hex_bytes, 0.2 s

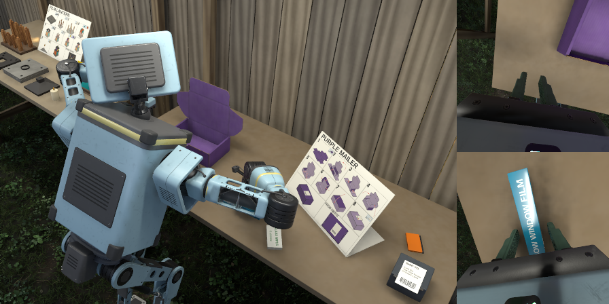R 102 1297 1287, -20 97 12, 55 1 83, 58. L -340 1161 1679, 0 100 1, 82 0 -57, 25. Base. Camera 1324, 2 62 78, 100 -4 0

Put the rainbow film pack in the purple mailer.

7FF80281C80080080079F800800800800800800C4A800800800
